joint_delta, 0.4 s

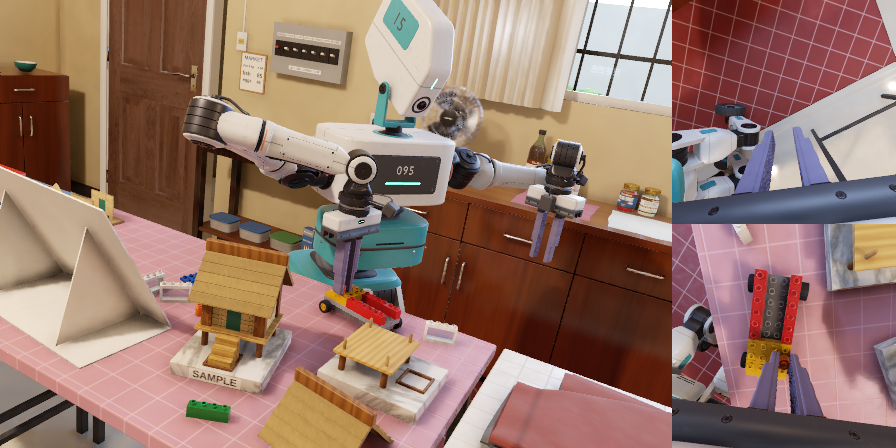R joints 131 56 -120 137 -71 79 53, 304 -213 869, 0 0 -100, 33 -94 0, 14. L joints 55 81 -30 131 103 -113 -25, 300 348 908, 0 0 -100, 97 26 0, 27. Torso joints 242. Base. Camera 1274 -774 1371, -84 45 -31, 43 89 13

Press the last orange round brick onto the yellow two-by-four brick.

R505500506496510507497513
